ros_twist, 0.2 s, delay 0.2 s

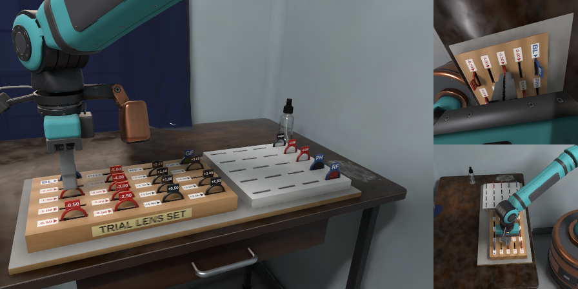R 627 331 72, 0 0 -100, 100 1 0, 2. Camera 68 317 338, 85 -39 -35, -40 -92 4

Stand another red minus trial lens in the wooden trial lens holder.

twist: {linear: {x: 0.000, y: 0.000, z: 0.000}, angular: {x: 0.00, y: 0.00, z: 0.00}}
gripper: {position: 0.026}
